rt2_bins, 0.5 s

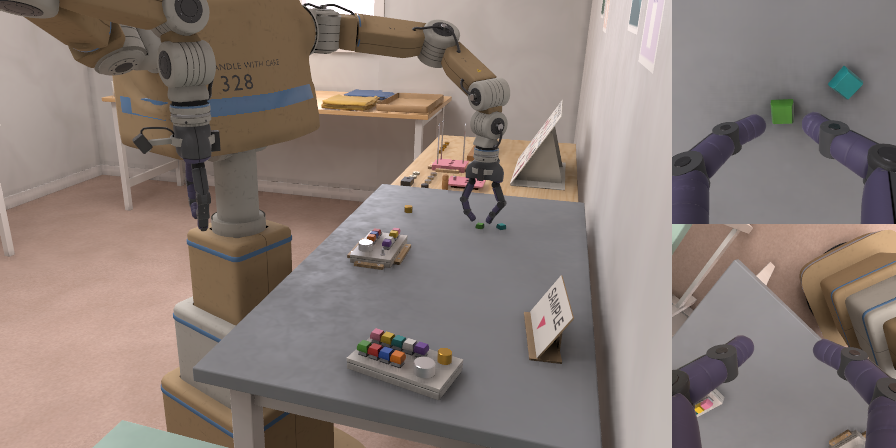R 283 -319 1062, 0 0 -100, -88 47 0, 42, tips 0 -30 146, 0 29 146. L 390 463 871, 0 0 -100, 99 16 0, 25, tips 0 21 146, 0 -21 147. Base. Camera 1040 -880 1378, -60 72 -34, 77 64 -1

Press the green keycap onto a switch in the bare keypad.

0 128 128 128 128 128 128 171 128 128 128 128 128 128 128 128 117 128 128 128 201 128 128 128 128 127 128 128 128 128
